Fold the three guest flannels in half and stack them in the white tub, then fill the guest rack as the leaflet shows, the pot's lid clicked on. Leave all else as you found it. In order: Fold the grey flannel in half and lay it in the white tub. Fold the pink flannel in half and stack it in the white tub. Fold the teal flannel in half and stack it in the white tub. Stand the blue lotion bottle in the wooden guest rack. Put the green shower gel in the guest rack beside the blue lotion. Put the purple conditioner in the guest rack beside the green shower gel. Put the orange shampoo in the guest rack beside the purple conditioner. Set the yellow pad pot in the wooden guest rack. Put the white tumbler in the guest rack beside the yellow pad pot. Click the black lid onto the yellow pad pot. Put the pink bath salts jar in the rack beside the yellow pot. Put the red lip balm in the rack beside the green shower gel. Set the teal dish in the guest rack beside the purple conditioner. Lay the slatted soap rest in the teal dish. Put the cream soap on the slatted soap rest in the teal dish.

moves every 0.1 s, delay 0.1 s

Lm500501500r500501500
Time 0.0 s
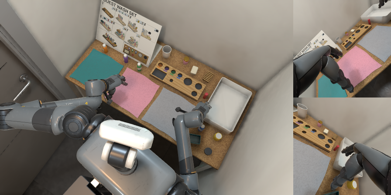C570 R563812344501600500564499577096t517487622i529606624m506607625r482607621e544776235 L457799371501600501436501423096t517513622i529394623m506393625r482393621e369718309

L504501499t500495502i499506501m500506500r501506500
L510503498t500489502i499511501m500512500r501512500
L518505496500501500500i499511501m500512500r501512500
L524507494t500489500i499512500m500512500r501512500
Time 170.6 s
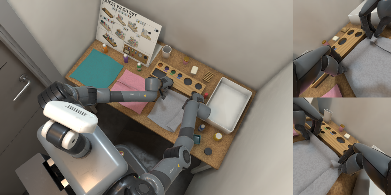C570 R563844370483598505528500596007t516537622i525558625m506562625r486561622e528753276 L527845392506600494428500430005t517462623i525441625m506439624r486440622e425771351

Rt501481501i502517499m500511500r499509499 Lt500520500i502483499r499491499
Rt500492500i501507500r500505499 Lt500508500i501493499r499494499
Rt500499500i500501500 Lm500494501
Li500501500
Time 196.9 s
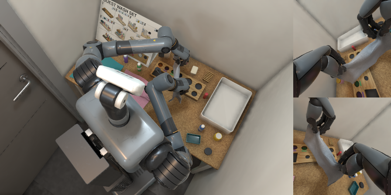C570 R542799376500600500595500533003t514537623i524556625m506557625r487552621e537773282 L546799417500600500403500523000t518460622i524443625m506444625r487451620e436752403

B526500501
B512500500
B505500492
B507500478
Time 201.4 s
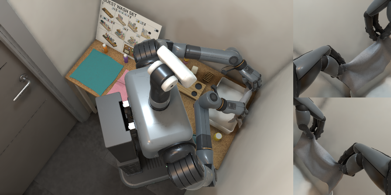C570 R618800341551585489584448483003t512538622i524556625m506559626r487548620e559771261 L639800376540585468434552554000t519459622i524442625m506444625r487451620e518762409

R512509492499501491500 L512509492494500493500
R511510493499501492500 L510510494495500494500t503471485
R507513495499501494500 L507512496496500495500
R503514498499501495500 L504514497497500496500
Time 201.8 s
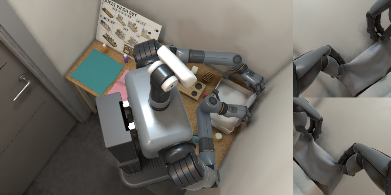C570 R623804338561578486576438483003t512538622i524556625m506559626r487548620e561770261 L644804373548578461439562549000t519458622i524442625m506444625r487451620e522765402

R501516499 L501516499498500497500m500512494
R499517501500500499500 L499517501
R496517502 L496517502
R493517503 L494516504501500501500
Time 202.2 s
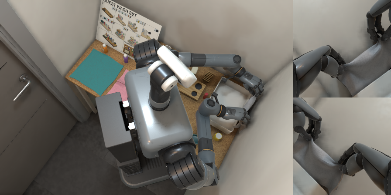C570 R624811338564576485574435483003t512539622i524556625m506559626r487548620e559770263 L645811373551575459441566547000t519458622i524442625m506444625r487451620e524766398

R492516505500500502500 L492516504501500502500
R491515506501500503500 L491515505502500502500
R490514506501500503500 L490515506502500503500
R489514506501500503500 L489515506502500503500
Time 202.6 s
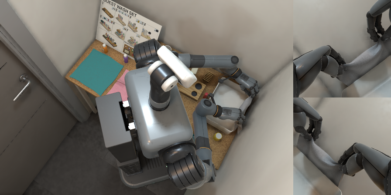C570 R621818339562577486575437482003t512539622i524556625m506559626r487548620e557771266 L642817374550577460440564548000t519458622i524442625m506444625r487451620e523767397

R491513505501500503500 L490513505502500502500
R492511505501500503500 L492511504502500502500
R494508503500500503500 L494508504
R496505502 L496505503501500501500
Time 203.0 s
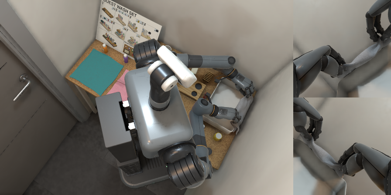C570 R616824342558580487578440481003t512538622i524556625m506559626r487548620e554772269 L637824377547580463438560550000t519458622i524442625m506444625r487451620e521767398

R498502501
hold
L500500500
R500500500
L500500500
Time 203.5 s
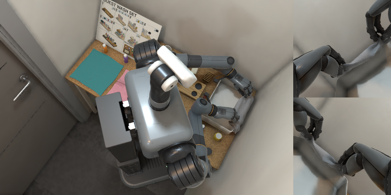C570 R615825342557581486579441482003t512538622i524556625m506559626r487548620e554772269 L637825378546581463437559551000t519458622i524442625m506444625r487451620e520767398

R499502501501500501500 L499502501501500501500
R497504502501500503500 L497504502502500502500
R495506503501500504500 L496506503503500503500
R494507504501500505500 L494508503503500505500
R493509504501500506500 L493509504504500506500
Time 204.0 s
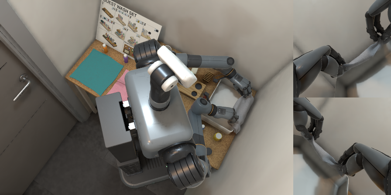C570 R614827343554584488581445481003t512538622i524556625m506559626r487548620e553773270 L635827379543584466435555553000t519458622i524442625m506444625r487451620e520767399

R493510505502500507500 L492510505505500506500
R493511505502500508500e499500503 L492511505505500505500
R492511505502500508500 L492511505505500506500
R492510505502500508500 L492511505505500506500
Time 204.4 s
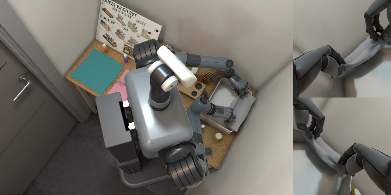C570 R611832346544589490587455480003t512538622i524556625m506559626r487548620e551773272 L632832381536589471431546556000t519458622i524442625m506444625r487451620e518766401

R492510505502500508500 L492510505505500506500e499496508
R492509506502499508500 L492509505505500506500
R491509506502499508500 L491508506506500507500
R490508506502499509500 L491508505506500507500
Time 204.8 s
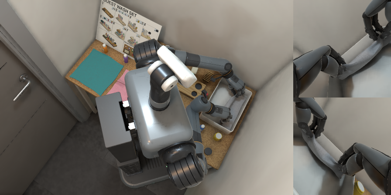C570 R607836348535593492591464479003t512538622i524555625m506559626r487548620e550773272 L628836383528593477427536559000t519458622i524442625m506444625r487451620e518765404

R490507506502499509500 L490508506506500507500
R490507506502498509500t509533484 L490507506506500507500
R490507506502498509500 L490507506506500507500
R490506507502499509500 L489507506506500507500
